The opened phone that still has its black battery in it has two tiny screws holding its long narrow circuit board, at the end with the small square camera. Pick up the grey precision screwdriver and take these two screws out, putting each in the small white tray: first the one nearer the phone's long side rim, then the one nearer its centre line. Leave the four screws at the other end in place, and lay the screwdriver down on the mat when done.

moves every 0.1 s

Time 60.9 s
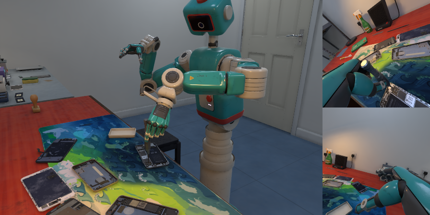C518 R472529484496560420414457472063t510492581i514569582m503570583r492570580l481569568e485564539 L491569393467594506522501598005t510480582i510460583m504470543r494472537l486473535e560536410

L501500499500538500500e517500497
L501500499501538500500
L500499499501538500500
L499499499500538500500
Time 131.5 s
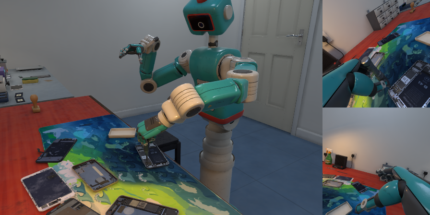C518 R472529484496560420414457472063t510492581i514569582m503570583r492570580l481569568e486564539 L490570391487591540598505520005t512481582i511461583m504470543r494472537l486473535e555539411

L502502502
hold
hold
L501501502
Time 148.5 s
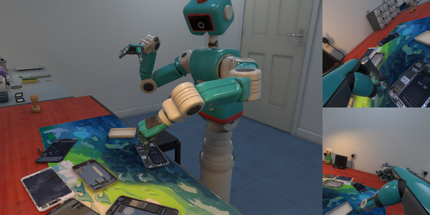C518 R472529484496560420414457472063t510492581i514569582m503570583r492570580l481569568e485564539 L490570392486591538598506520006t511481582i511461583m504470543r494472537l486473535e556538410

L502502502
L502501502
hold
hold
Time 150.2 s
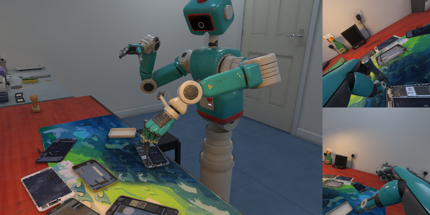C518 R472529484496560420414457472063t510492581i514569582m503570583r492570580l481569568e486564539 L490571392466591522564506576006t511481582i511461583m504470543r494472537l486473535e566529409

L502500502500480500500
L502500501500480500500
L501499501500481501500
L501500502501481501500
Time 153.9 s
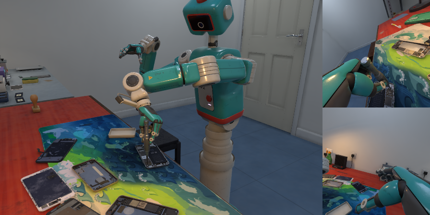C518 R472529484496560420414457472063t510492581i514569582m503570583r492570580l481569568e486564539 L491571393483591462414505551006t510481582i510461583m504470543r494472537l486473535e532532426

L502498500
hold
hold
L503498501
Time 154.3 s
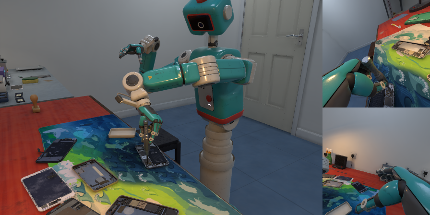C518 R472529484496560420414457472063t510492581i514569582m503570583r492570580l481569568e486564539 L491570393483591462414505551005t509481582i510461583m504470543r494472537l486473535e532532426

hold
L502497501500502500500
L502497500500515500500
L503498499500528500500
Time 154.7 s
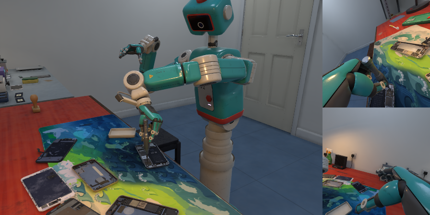C518 R472529484496560420414457472063t510492581i514569582m503570583r492570580l481569568e486564539 L490570393480591464419505558005t509481582i510461583m504470543r494472537l486473535e534531424

L504499499500535500500e529488479
L503499499500537500500e530489482
L503499499500537499500
L502500498500537499500
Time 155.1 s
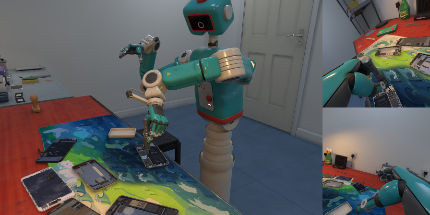C518 R472529484496560420414457472063t510492581i514569582m503570583r492570580l481569568e485564539 L491569392465591479459505591005t509481582i510461583m504470543r494472537l486473535e547526415

L501499498500536500500
L501499499500536500500
L501499499500536500500e524504492
L500499499500537500500
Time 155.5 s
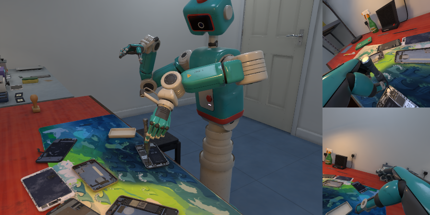C518 R472529484496560420414457472063t510492581i514569582m503570583r492570580l481569568e485564539 L491569392459591499511505599005t509481582i510461583m504470543r494472537l486473535e560527411

L500500499500537500500
L500501499500537500500
L500500499499536500500
L500499500499535500500
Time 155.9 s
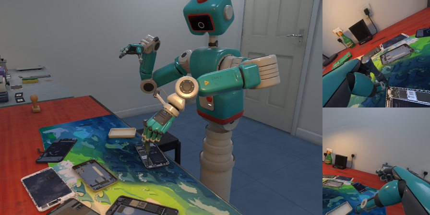C518 R472529484496560420414457472063t510492581i514569582m503570583r492570580l481569568e486564539 L490570392465591521560505580005t509481582i510461583m504470543r494472537l486473535e566530409

L499499500499535500500
L499499500499536500500
L499500501499537500500
L499500502500536501500
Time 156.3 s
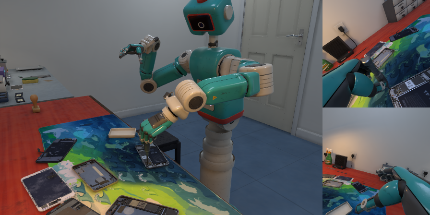C518 R472529484496560420414457472063t510492581i514569582m503570583r492570580l481569568e485564539 L490570391479592534591505541005t509481582i510461583m504470543r494472537l486473535e562535409

L500500503500525501500
L501500504500511501500t502491497i502510496
L502499503
hold
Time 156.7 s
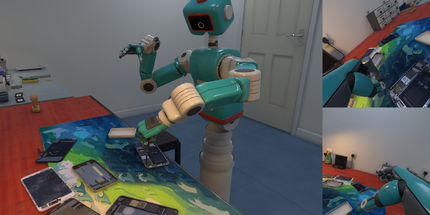C518 R472529484496560420414457472063t510492581i514569582m503570583r492570580l481569568e485564539 L490570392486591539598507520006t510481582i511461583m504470543r494472537l486473535e556538410

hold
hold
L501499503501500500500
L502499505
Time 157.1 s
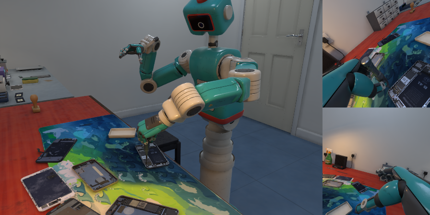C518 R472529484496560420414457472063t510492581i514569582m503570583r492570580l481569568e485564539 L490570392486591539598506520006t510481582i511461583m504470543r494472537l486473535e556538410

L502499504501500500500
L502499503
hold
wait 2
L502499501
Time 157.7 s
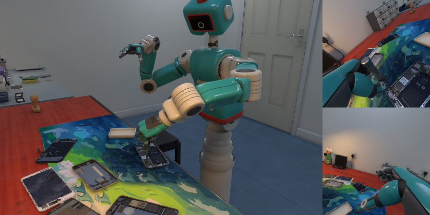C518 R472529484496560420414457472063t510492581i514569582m503570583r492570580l481569568e485564539 L490570393486591540598506520006t510481582i511461583m504470543r494472537l486473535e557538410

L502500501
L502501501
L501501502
L501500502
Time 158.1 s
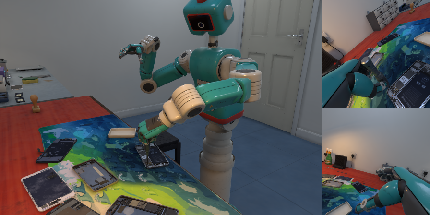C518 R472529484496560420414457472063t510492581i514569582m503570583r492570580l481569568e485564539 L490571392486591540598506520006t510481582i511461583m504470543r494472537l486473535e557538410

hold
hold
hold
hold
L502500502500492500500
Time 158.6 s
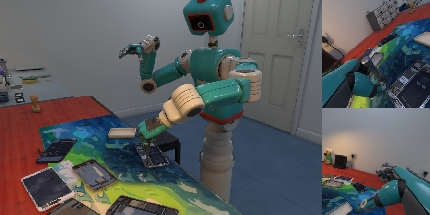C518 R472529484496560420414457472063t510492581i514569582m503570583r492570580l481569568e485564539 L490571392486591540598506521006t510481582i511461583m504470543r494472537l486473535e557538410

L502500502500484500500
L502499502500481500500
L502499502500481500500
L502500502500481500500
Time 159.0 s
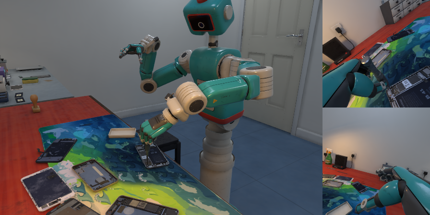C518 R472529484496560420414457472063t510492581i514569582m503570583r492570580l481569568e486564539 L490571392476591535588506546006t510481582i511461583m504470543r494472537l486473535e564536409

L502500502500481500500
Re500500499 L502499502501480500500e503488501
L501499502501480500500
L501499502500480501500
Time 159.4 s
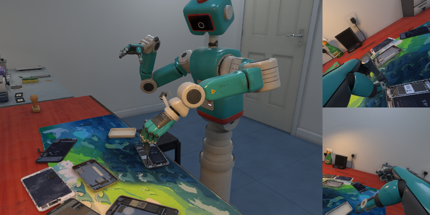C518 R472529484496560420414457472063t510492581i514569582m503570583r492570580l481569568e485564539 L490571392467591527572505569006t510481582i511461583m504470543r494472537l486473535e566532409

L502499502500481501500t502490498i501508498
L502499502501481500500
L502500501501480500500
L501500501500480500500i501510496
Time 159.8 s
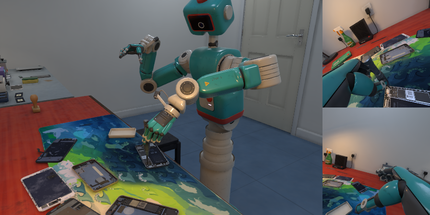C518 R472529484496560420414457472063t510492581i514569582m503570583r492570580l481569568e485564539 L491571392461590517550505587005t511480582i511460584m504470543r494472537l486473535e567530409

L501500502500480500500
L501499502500480500500e489497502
L501499502501481501500
L501500502501481501500t499491497
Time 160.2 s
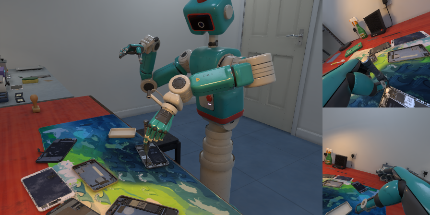C518 R472529484496560420414457472063t510492581i514569582m503570583r492570580l481569568e486564539 L490571392457590506524504597005t512481582i510461583m504470543r494472537l486473535e563529410

L502500502500480500500
L502499502500480500500e483495505
L501499502500481500500
L501499502500481500500
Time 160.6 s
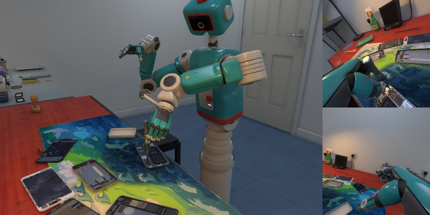C518 R472529484496560420414457472063t510492581i514569582m503570583r492570580l481569568e485564539 L491571392457590494495504600006t510481582i510461583m504470543r494472537l486473535e558527411

L501499502500481500500
L501499502500481500500
L501499502500481500500
L501499502500481500500
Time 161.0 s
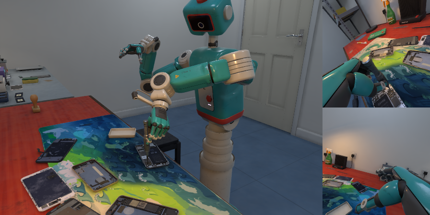C518 R472529484496560420414457472063t510492581i514569582m503570583r492570580l481569568e485564539 L491571393461590483468504595006t510481582i510461583m504470543r494472537l486473535e551527414

L501499502500481500500
L501500502500480500500
L501500502500480500500
L501499501500481500500
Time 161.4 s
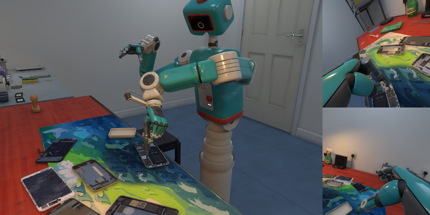C518 R472529484496560420414457472063t510492581i514569582m503570583r492570580l481569568e485564539 L491571393468590472442504581006t510481582i510461583m504470543r494472537l486473535e544528417

L501499501500481500500e481503513
L501499501499481500500
L501499502499481500500
L501500502500481500500
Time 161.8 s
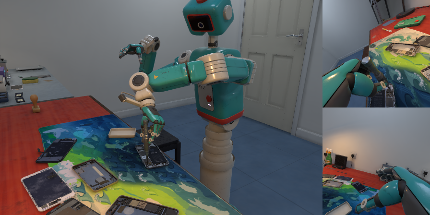C518 R472529484496560420414457472063t510492581i514569582m503570583r492570580l481569568e485564539 L491571393477590464422505562006t510481582i510461583m504470543r494472537l486473535e537530422

L502500501500482500500
L502499501500489501500
L502499501500496501500
hold
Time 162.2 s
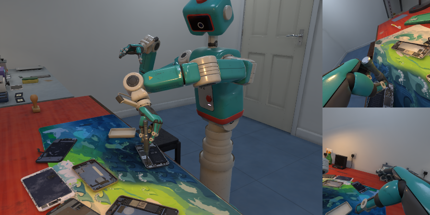C518 R472529484496560420414457472063t510492581i514569582m503570583r492570580l481569568e485564539 L491571393481590461414504551006t510481582i510461583m504470543r494472537l486473535e532532426

hold
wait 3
L503500500
L503500499
hold
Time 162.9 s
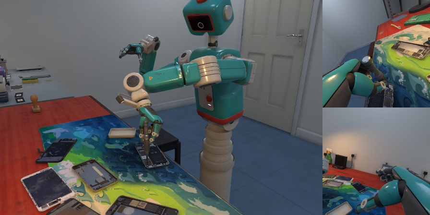C518 R472529484496560420414457472063t510492581i514569582m503570583r492570580l481569568e485564539 L491571392481590461414504551006t510481582i510461583m504470543r494472537l486473535e532532425

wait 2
L502499501
hold
L503498501
L503498501
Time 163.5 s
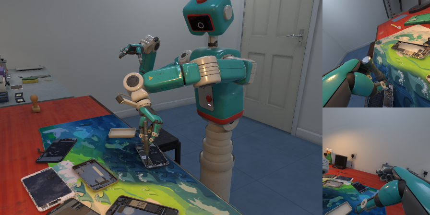C518 R472529484496560420414457472063t510492581i514569582m503570583r492570580l481569568e485564539 L491571392481590461414504551006t510481582i510461583m504470543r494472537l486473535e532532425

hold
L502498501
hold
L502498501
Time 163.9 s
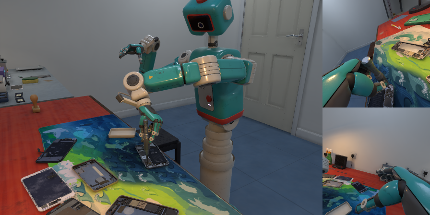C518 R472529484496560420414457472063t510492581i514569582m503570583r492570580l481569568e485564539 L491570392481590461414504551006t510481582i510461583m504470543r494472537l486473535e532532425

L503498501
L503498501500502500500
L503498500500515500500
L503498499500528500500t499490497i501508498
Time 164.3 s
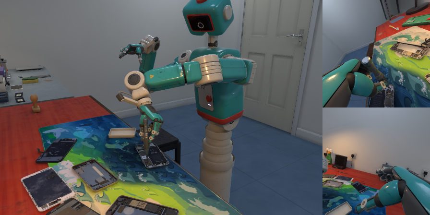C518 R472529484496560420414457472063t510492581i514569582m503570583r492570580l481569568e485564539 L491570392478590463419504558006t510481582i510461583m504470543r494472537l486473535e535530423

L503498499500535500500e527487481
L502499499500537500500
L502499499500537499500t502490497i502510496
L502499499500536500500
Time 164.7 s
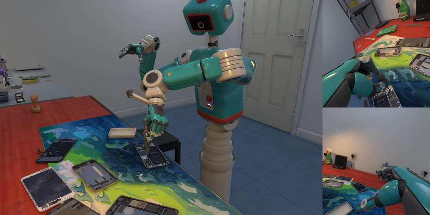C518 R472529484496560420414457472063t510492581i514569582m503570583r492570580l481569568e486564539 L491569392463590478459505591005t508480582i510460583m504470543r494472537l486473535e548526415

L501499499500536500500
L501499499500536500500
L501499499500537500500
L501499499500537500500e520502495
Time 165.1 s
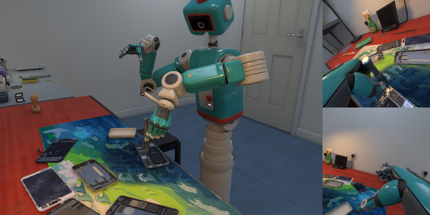C518 R472529484496560420414457472063t510492581i514569582m503570583r492570580l481569568e485564539 L490569392457590500511505599005t509481582i511461583m504470543r494472537l486473535e561528410

L500500499500536500500
L500500500500536500500
L500500500500536500500
L500499499500535500500
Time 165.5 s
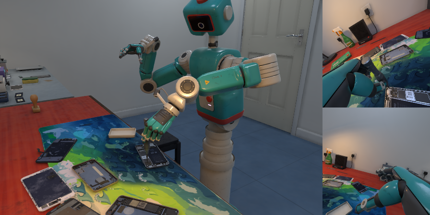C518 R472529484496560420414457472063t510492581i514569582m503570583r492570580l481569568e485564539 L490570392464590522559504580005t509481582i511461583m504470543r494472537l486473535e567529409

L499499499499536501500
L498499501500537501500
L499500502500537500500
L499500503500536500500
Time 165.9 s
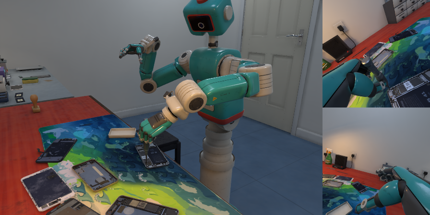C518 R472529484496560420414457472063t510492581i514569582m503570583r492570580l481569568e485564539 L490570391479590538591504541005t509481582i511461583m504470543r494472537l486473535e562536409

L500500503500525501500t503490497i501509497
L501499503
hold
hold
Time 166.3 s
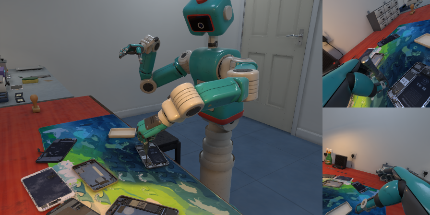C518 R472529484496560420414457472063t510492581i514569582m503570583r492570580l481569568e485564539 L490570392487590542598505520005t511481582i511460583m504470543r494472537l486473535e555538411

hold
hold
hold
hold
L501499503
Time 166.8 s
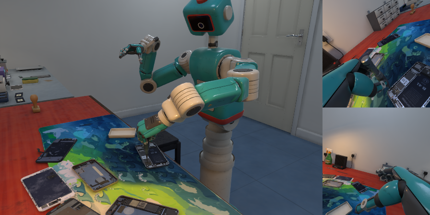C518 R472529484496560420414457472063t510492581i514569582m503570583r492570580l481569568e485564539 L490570392487590542598505520005t511480582i511460583m504470543r494472537l486473535e555538411

L501499504
L501499503
hold
Lt500490497
hold
